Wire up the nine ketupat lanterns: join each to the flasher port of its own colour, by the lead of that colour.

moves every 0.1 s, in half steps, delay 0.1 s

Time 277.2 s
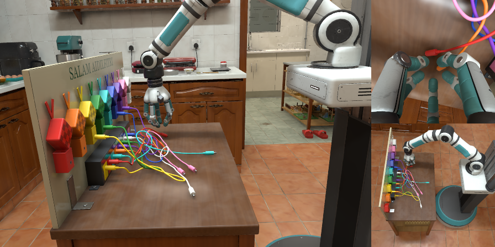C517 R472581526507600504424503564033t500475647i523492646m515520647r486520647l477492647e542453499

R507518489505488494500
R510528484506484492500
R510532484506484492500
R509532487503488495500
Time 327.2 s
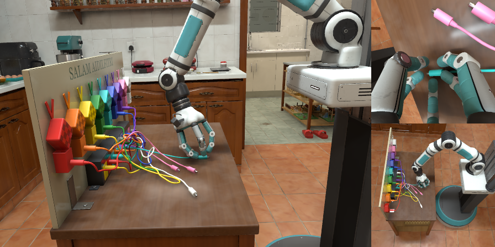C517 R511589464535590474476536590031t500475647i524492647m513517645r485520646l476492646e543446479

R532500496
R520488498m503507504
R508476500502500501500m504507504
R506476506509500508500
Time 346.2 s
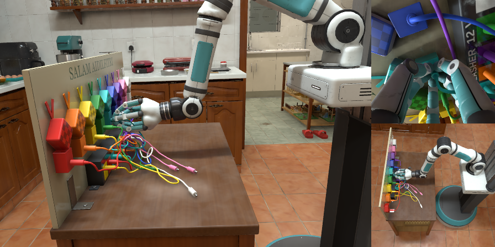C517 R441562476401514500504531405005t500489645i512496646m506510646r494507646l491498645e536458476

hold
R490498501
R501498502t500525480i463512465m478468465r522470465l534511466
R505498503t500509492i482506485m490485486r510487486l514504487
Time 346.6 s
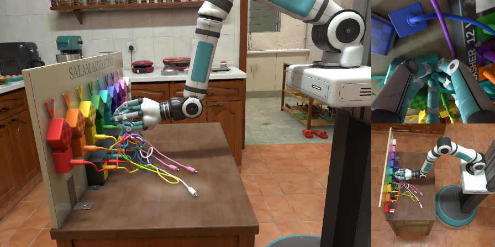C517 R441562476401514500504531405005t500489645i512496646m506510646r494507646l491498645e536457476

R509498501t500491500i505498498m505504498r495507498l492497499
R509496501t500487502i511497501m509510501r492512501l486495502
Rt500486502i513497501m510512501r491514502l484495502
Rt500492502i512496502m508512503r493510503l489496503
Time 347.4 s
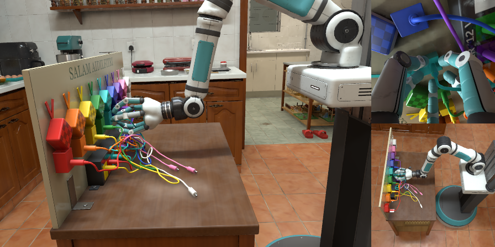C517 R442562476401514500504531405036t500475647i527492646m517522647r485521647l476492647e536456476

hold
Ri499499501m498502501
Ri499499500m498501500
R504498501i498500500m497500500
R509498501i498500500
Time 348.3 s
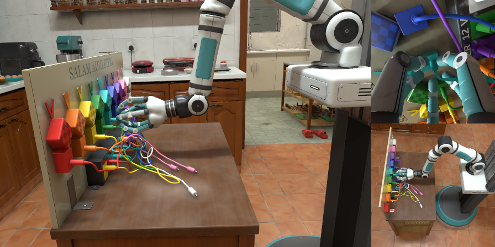C517 R447561476401517501505529405033t500476646i524491647m514521647r486520647l477492647e538454476

R584478500458510477500m500499500
R577478498437520473500
R561484494425528473500m501499500
R550488493423532473500
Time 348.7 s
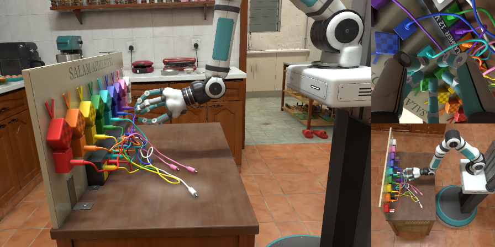C517 R464558475406534501496493400033t500476646i523492647m514521647r486520647l477492647e548440475

R541494492423534473500
R538496488423538475500
R537500485425542475500
R536502481429544473500
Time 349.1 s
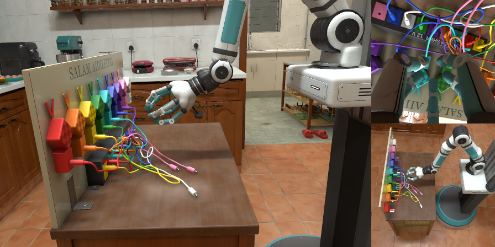C517 R473557472415552501466444424033t500476646i523492647m515520647r486520647l477492647e559430474

R536506481431546473500
R535508477433550472500
R536510474434552470500
R536512474438556469500
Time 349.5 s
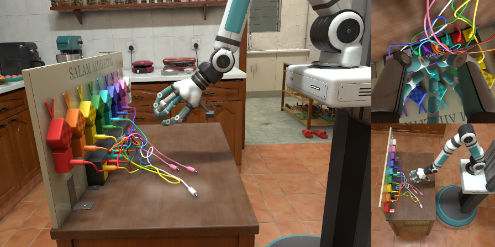C517 R481560467427568498434429477033t500476646i523492647m515520647r486520647l477492647e567424472

R536514474443558469500
R534514473447558470500
R530512474454554472500
R527512477465548473500
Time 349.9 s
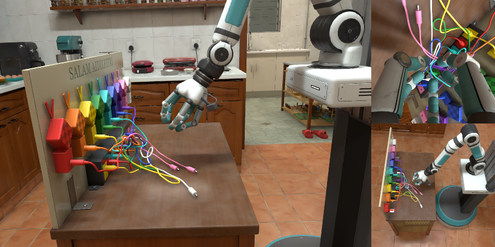C517 R489563461443582495422448536033t500476646i523492647m515520647r486520647l477492647e571422471

R526510482472544475500
R524510482472546477500
R527512477468556472500
R531514472469566468500
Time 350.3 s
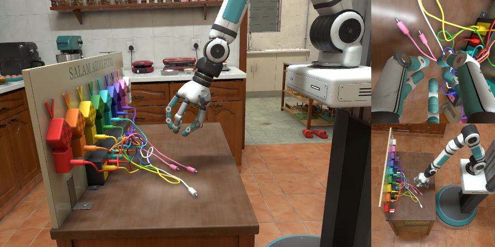C517 R494567456457590493435474571033t500476646i523492647m515520647r486520647l477492647e572422469

R528512475474562470500
R525510480479560471500
R519508482483558472500
R520510483485562471500
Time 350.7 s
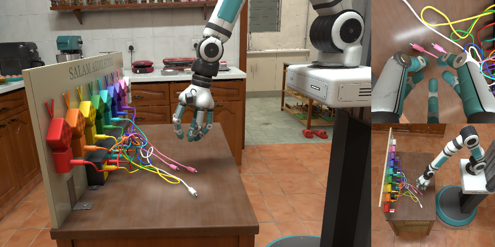C517 R500570451475596492472500596033t500476646i523492647m515520647r486520647l477492647e570423467

R521510485486570469500
R517512488492576467500
R512520492496576466500
R507530496500558473500
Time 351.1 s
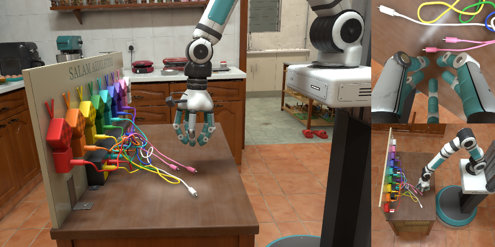C517 R504573448494600493525508596033t500476646i523492647m515520647r486520647l477492647e565426465

R504536499500536481500
R502530501501518489500
R502518501500506494500
R502506501
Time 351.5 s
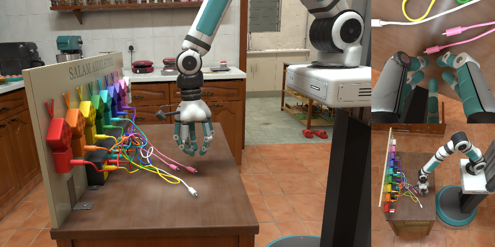C517 R505580447506600494549503587033t500476646i523492647m515520647r486520647l477492647e557432464

hold
hold
R496508499498500499500
R489518497495502497500
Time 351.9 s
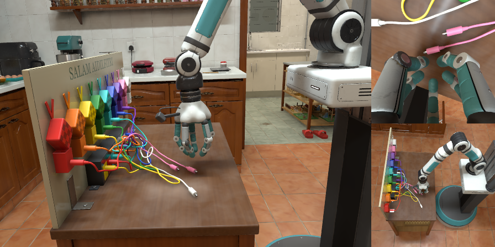C517 R505581447507600493549503587033t500476646i523492647m515520647r486520647l477492647e556433464

R484528495495502497500
R484534495495500497500
R491532497495500497500
R496526499
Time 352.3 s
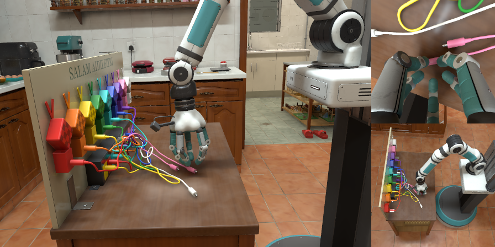C517 R501587445509599490549504587033t500476646i523492647m515520647r486520647l477492647e551439463

R498520501
R502518501501500502500
R502512501506500506500
R504506499509500510500
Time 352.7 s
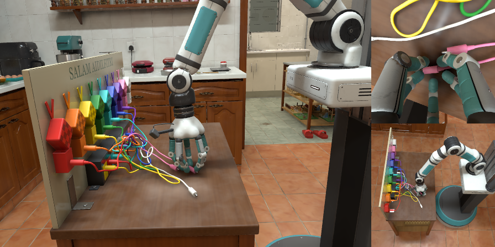C517 R501592445509599490550505587033t500476646i523492647m515520647r486520647l476492647e547442463

R504504499511500509500l502501499
R504504499509500508500
R504502501506500505500
Rl501501500
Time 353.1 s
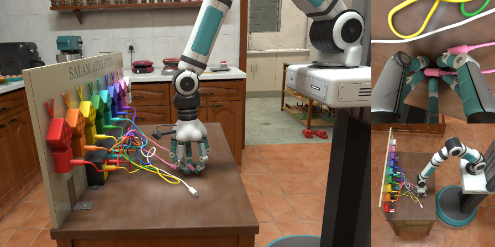C517 R501593445503600496550502587033t500476646i523492647m514520647r486520647l477492646e549442460

R502502501i501501500
hold
hold
hold
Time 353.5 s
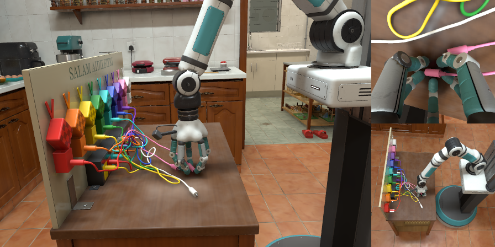C517 R501593445503600497550501587032t500476646i523492646m514520646r486520647l477493646e549442460

Ri500501500m500499500r500499500
Rt500504500i496502500m498496500r502496500
Rm497496500r503496500
R506500498t500505500i496501500r503496500
R506496498t500505500i496501500m497496500r503496500
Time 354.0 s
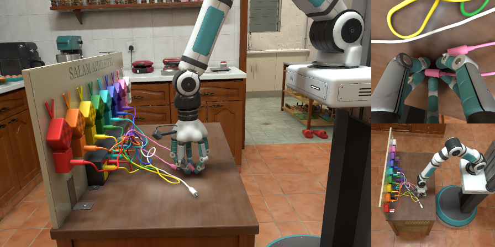C517 R501593445503600497550501587025t500479646i520494646m512517646r488517647l477493646e549442460

R506492498t500505500i496501500r503496500
R502488501t500505500i495501500m497496500r503496500
R501484502t500505500i500501500m500499500r503495500
R497482505t500505500i501500500r503495500l499500500
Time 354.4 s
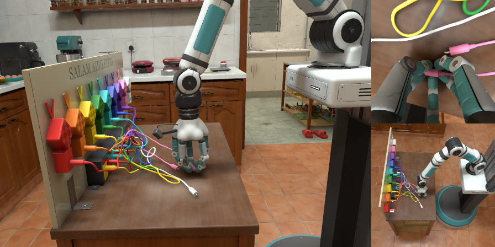C517 R502591444503600497549501587016t500485647i516494647m510514647r491513647l477493646e550441459

R496482507t500505500r504495499
R495484510t500502499i495502498m497495498r503497498l503501499
R493484511t500505496i490504496m494491495r505493494l508502497
R493482511t500507495i488505494m492489493r506490492l511503495
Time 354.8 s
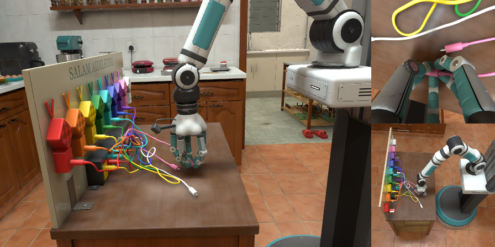C517 R501588446503600497549501587012t500487647i516494647m509513647r493511648l478493646e551439461

R493480512i491504495m494492495
R495476510t500507496i495502497m496495497l505502498
R496474507l503501499
R497482505
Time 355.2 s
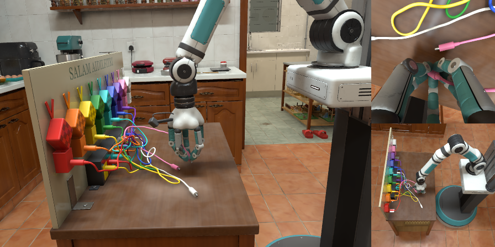C517 R499584447503600497549501587009t500487646i512496645m507510645r493510646l483495644e553437462

hold
hold
hold
R502484501499498504500t500511494i491503495m494492495r508486491l508503496
R502468506499492509500t500521485i478508484m486480483r516475478l521507485
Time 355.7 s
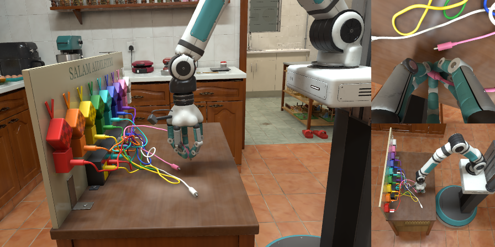C517 R498582448503600497549501587009t500487646i512496645m507510645r493510646l483495644e553436463

R500450515500474515500t500531474i465512467m478470467r523466460l534511470
R498440528501456523500t500532472i465512465m478469464r524464456l534512468
R495446545506438527500i466511468m479470466
R493458559511426530500t500530474i468510469m480471467r524465458l534511468
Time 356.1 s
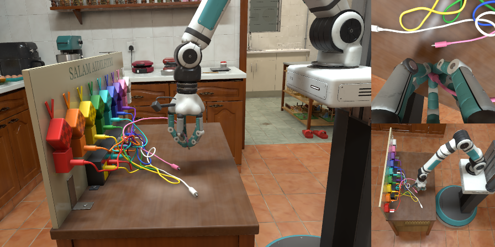C517 R498573451492600496532506595005t500489645i509497643m505508643r493510645l485495643e562428466

R490472564517420528500i468510470m480471468
R490480564521422527500
R491488559524428524500
R494494554525432522500
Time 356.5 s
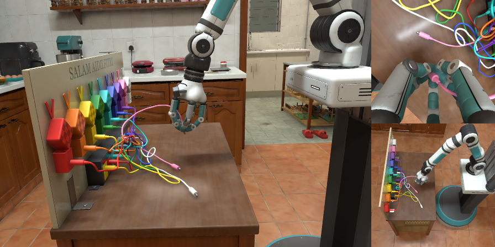C517 R495566463473596497475496597005t500489645i509497643m505508643r493510645l485495643e570422472

R493496552529432520500
R490498557536428521500
R490500557535430519500t499530474i468509471m480472469r523464457l534512468
R494502548530444516500
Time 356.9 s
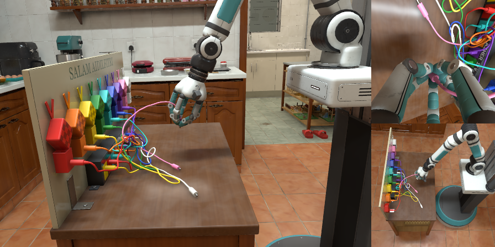C517 R492566475458591500433470568005t500489645i509497643m505508643r493510645l485495643e571422476

R493500540527456513500
R492500536526458511500
R492504542533452513500t499531474i469509472r523464456l535512467
R490506549540442515500
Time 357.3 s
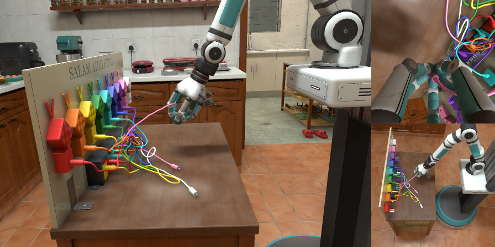C517 R490566484449586501418451530005t500489645i509497643m505508643r493510645l485495643e570422480

R487508554549436516500
R486510557553434517500
R484512557557434516500
R481514556560434517500t499531473i469508473m480473470l535513466
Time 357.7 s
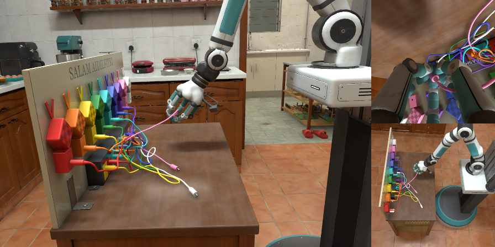C517 R486568495438579504423441473005t500489645i509497643m505508643r493510645l485495643e565426485

R478518553562436517500
R474522552563440516500
R467526550566442518500
R460532548568444519500t500530475i465511464m479469463r525466458l535511467
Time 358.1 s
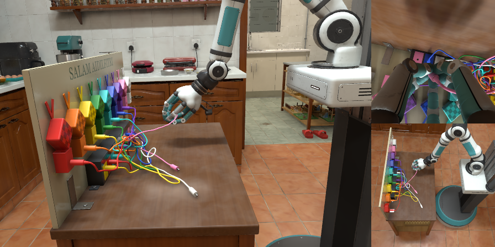C517 R481572506427568505456459420005t500489645i509497643m505508643r493510645l485496643e558433494

R446538544569448521500
R430544538570450523500
R419542529559458524500
R415536515544470520500
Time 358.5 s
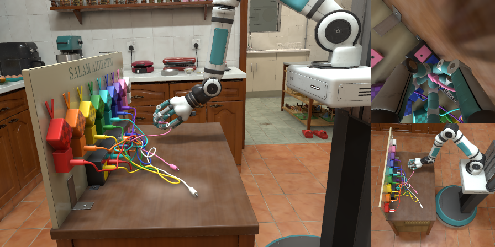C517 R468580516416554505497504400005t500489645i509497643m505508643r494510645l485496643e547448503

R426524506526482517500
R446514500514490512500
R466508500506496506500
R481504500501498504500
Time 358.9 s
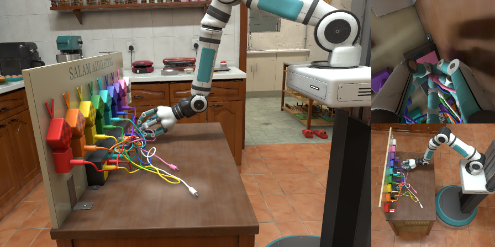C517 R452586518409542502511527404005t500489645i509497643m505508643r494510645l485496643e539463506

R491502499
R498500501
hold
hold
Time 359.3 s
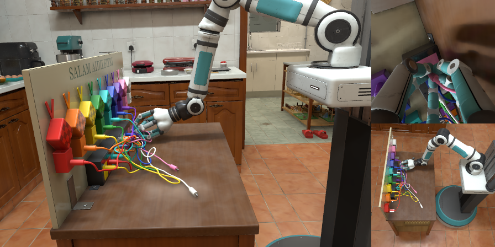C517 R449587518409541501511528405005t500489645i509497643m505508643r494510645l485496643e538465506

hold
R498498501
R494498500502498499500
R492498500
R492498500
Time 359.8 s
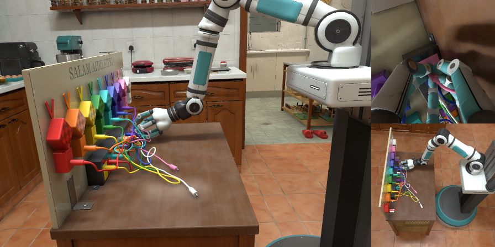C517 R448587518409541501512528405005t500489645i509497643m505508643r494510645l485496643e537465505

R494498500
R494498500
R492498500
R492496500
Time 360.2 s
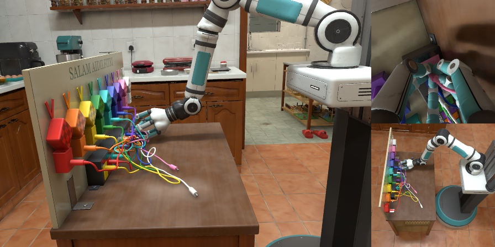C517 R446587518409541501512528405005t500489645i509497643m505508643r494510645l485496643e537466505

R490496501
R485496500
hold
hold
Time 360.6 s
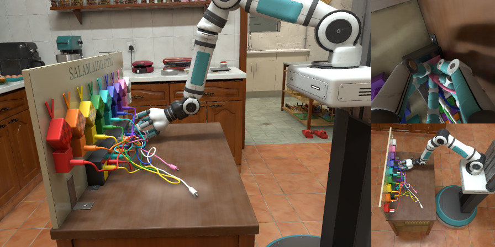C517 R445587518409541501512528405005t500489645i509497643m505508643r494510645l485496643e537466505

R496496499t500529476i466511465m479470464r524466459l534510468
R500496500t500521484i474508477m484477476r518473473l527508479
Rt500504496i494502495m496494494r505491492l510503495
R502496499501500502500t500491502i510497504m506508503r495506501l496498503
R504496501500500506500t500489502i512496504m508510504r493508502l494498504
